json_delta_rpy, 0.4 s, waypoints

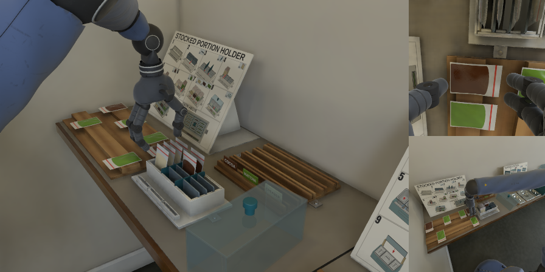R 717 36 57, 6 0 -100, -100 -5 -6, 82, tips 0 -53 176, 15 52 178, -15 52 178. Base. Camera 343 -852 518, 45 78 -44, 86 -50 -1

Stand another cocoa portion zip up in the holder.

{"arm": {"position": {"x": -2.6, "y": -1.3, "z": -25.6}, "rotation": {"roll": 0.7, "pitch": 0.2, "yaw": 0.0}, "thumb": {"thumb_x": 0.0, "thumb_y": 1.0, "thumb_z": 0.0}, "index": {"index_x": 0.0, "index_y": -0.4, "index_z": -0.1}, "middle": {"middle_x": 0.0, "middle_y": 0.5, "middle_z": -0.1}}, "base": {"forward": 0.1, "left": 0.0, "turn_left": 0.0}}
